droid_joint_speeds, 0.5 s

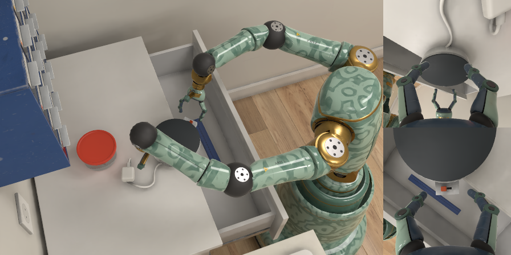R joints 115 -2 -90 62 110 -69 66, 489 162 237, 3 46 -89, 100 -6 0, 56, tips 0 -34 97, 0 33 97. L joints 121 52 -91 54 -74 106 1, 504 345 275, -2 -25 -97, 100 -9 0, 48, tips 0 30 96, 0 -29 97. Torso joints 132. Camera 168 822 1357, 23 -47 -85, -90 -43 0

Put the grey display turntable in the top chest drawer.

[-0.13, -0.04, -0.05, -0.02, -0.09, 0.10, -0.01, 0.33, 0.000, 0.000, 0.000, 0.000, 0.000, 0.000, 0.00, 0.00, 0.00, 0.00, 0.00, 0.00, 0.00, 0.42, 0.000, 0.000, 0.000, 0.000, 0.000, 0.000, 0.000]
